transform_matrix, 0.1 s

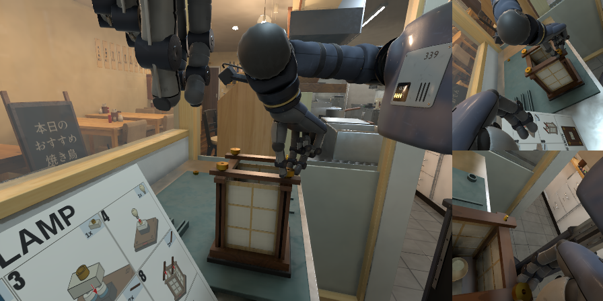R 381 85 240, 0 0 -100, -74 -67 0, 17, tips 14 30 125, 24 63 126, 6 62 125, -10 40 60, -21 40 54. L 521 370 383, 0 0 -100, 0 100 0, 20, tips 15 -29 124, 24 -65 125, 6 -64 125, -10 -40 66, -21 -39 60. Base. Camera 482 520 380, 4 -97 -24, -100 -5 2
right matrix: 0.673 -0.740 -0.002 0.381 -0.740 -0.673 -0.002 0.085 0.000 0.003 -1.000 0.240; gripper: 0.017; thumb: 0.014 0.030 0.125; index: 0.024 0.063 0.126; middle: 0.006 0.062 0.125; ring: -0.010 0.040 0.060; little: -0.021 0.040 0.054
left matrix: -1.000 0.002 -0.001 0.521 0.002 1.000 -0.002 0.370 0.001 -0.002 -1.000 0.383; gripper: 0.020; thumb: 0.015 -0.029 0.124; index: 0.024 -0.065 0.125; middle: 0.006 -0.064 0.125; ring: -0.010 -0.040 0.066; little: -0.021 -0.039 0.060
base: 0.000 0.000 0.000

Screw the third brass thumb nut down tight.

right matrix: 0.297 -0.955 0.001 0.381 -0.955 -0.297 0.006 0.085 -0.006 -0.003 -1.000 0.240; gripper: 0.002; thumb: 0.017 0.047 0.120; index: 0.022 0.053 0.123; middle: 0.006 0.056 0.123; ring: -0.010 0.040 0.058; little: -0.021 0.040 0.053
left matrix: -1.000 0.003 -0.001 0.521 0.003 1.000 -0.001 0.370 0.001 -0.001 -1.000 0.384; thumb: 0.015 -0.029 0.125; index: 0.023 -0.064 0.126; ring: -0.010 -0.040 0.065; little: -0.021 -0.039 0.059
